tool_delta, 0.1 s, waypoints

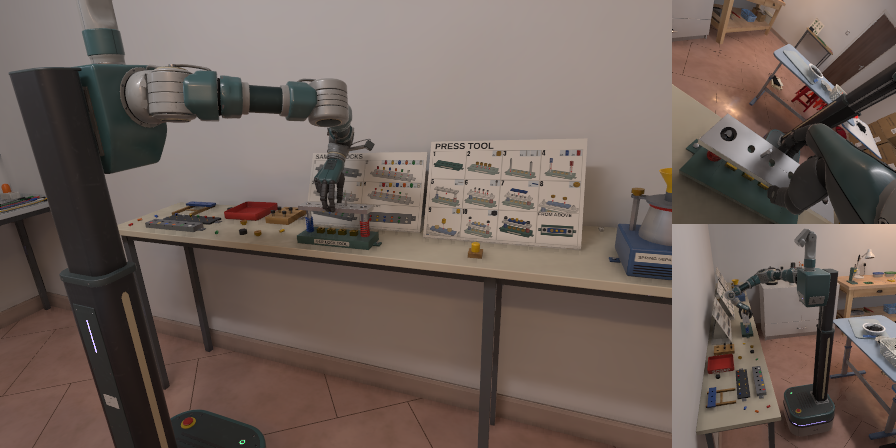R -30 336 1211, -2 100 0, -44 -1 -90, 46, tips 15 17 124, 24 77 126, 6 78 125, -10 43 56, -22 41 51. Base. Camera 457, -2 31 95, 100 8 0

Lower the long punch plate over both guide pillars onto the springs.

R500500503500501499485t503535490i497482496m500483495r500500500l500500500 B500500500
